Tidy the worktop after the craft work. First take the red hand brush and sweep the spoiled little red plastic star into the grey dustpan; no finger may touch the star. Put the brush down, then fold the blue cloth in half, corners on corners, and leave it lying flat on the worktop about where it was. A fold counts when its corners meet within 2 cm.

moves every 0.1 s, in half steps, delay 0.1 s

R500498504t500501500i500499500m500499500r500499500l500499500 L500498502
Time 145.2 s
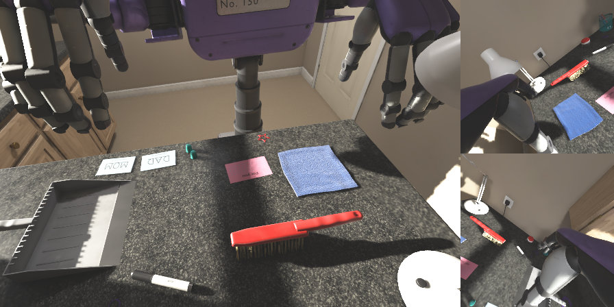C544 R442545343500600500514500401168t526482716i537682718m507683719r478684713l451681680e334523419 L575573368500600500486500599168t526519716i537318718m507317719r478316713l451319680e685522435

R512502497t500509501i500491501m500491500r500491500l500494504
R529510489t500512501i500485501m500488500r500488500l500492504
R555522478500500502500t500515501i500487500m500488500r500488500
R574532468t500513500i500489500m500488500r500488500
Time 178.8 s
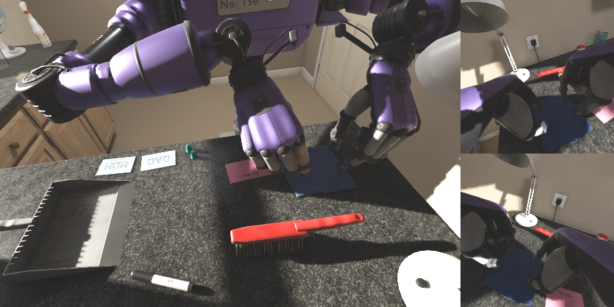C544 R538614355537593508514503401022t526548718i532615719m506577631r483570616l462568604e385564382 L569614359462593498486497599023t527453718i534384720m506424630r483430616l463432605e702560450

Ri500501500 Lm499500500
R502502502i500501500 L498502504i501500500
R504516504498500500500i500501500m498499500 L498518504498500500500m498500500
R504532504i501501500 L500532502
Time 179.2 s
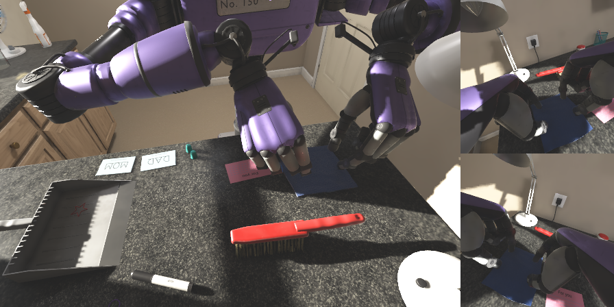C544 R538615355537593508514503401022t526548718i534615719m505577630r483570616l462568604e385564382 L569614360462593498486497599023t527453718i535384720m505424630r483430616l463432605e702560450

R504536504498502500500m498500500 L500538502498502500500
R502528502 L500528502m499500500e496516500
R500514504 L500514502i500499500
R498504504498500500500i497500500m501500500 Li499500500m501500500
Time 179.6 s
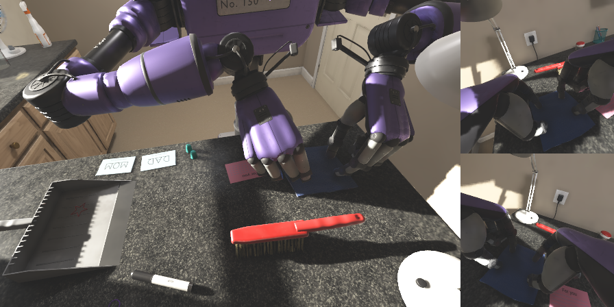C544 R538621355537593507513502401022t526548718i536616719m504576630r483570616l462568604e385569383 L569622359463593497488498599022t527453718i535384720m504424630r483430616l463432605e702564451

Rt501509498i497498498m502500498r500500498l501500498 Lt500498500i496498499m502500500r500500499
Rt501519495i498488496m503499494r500500495l501501495 Lt500490498i496506498m503500497r500499496l500500497
R500502502500500500500t501525493i499480494m503499494r500500495 Lt501481496i498515496m502501494r500500495l501500495
Rt501514496i499487497m503500494r500500495l501501496 Lt501482495i499516495m502501494r500500495l501499495
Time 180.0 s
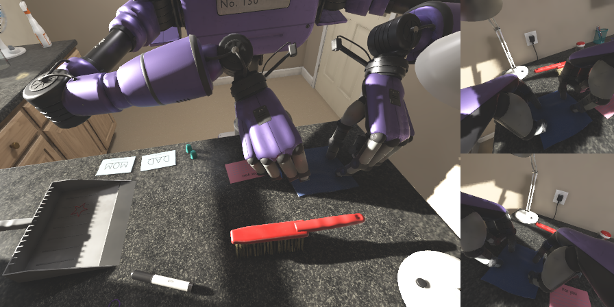C544 R538622355537593506513502401003t528562714i533608716m506575625r483570612l463569601e385569383 L569622359463593497487498599015t527446716i532387718m507424627r483429614l463431603e702563451

R502500502t500505499i498496499m502500494r500501495l501501496 L498502504i499511497m502500494r500500495l501499496
R502502502t499497502i497504502m501500495r500501495l501501496 Lt499500500i498500500m502500494r500499495l501499496
Rt499494503i497507503m501500495r500501495l501501496 L498502502t499507503i497494503m501500495r500499495l501499496
R500502502t499493503i497507503m501500495r500501495l500501496 Lt499508503i497492503m501500495r500499495l501499496
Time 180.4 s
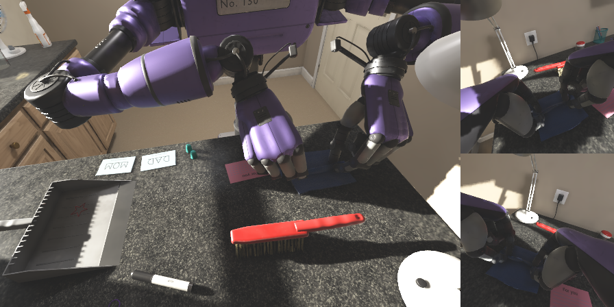C544 R538622355537593506513501401000t528569713i531602715m509575618r483571606l463571596e385570383 L569622360463593497487498599000t528434713i531398715m510425619r483429607l463430597e702564451

R500504502t499493503i498506502m501501495r499501495l500501496 L498502502t499507503m501500495r499499495l500499496
R502506504t499494503i498505502m501502497r499502497l500501497 Li498496501m501498497l500499497
Rt499495502i498506502m500502500r499503499l500500499 L500506502t499504501i498496501m500497500r499497498l500499499
Rm501501504r500501502l501499502 Lt499504501m500499503r500498502l501501502
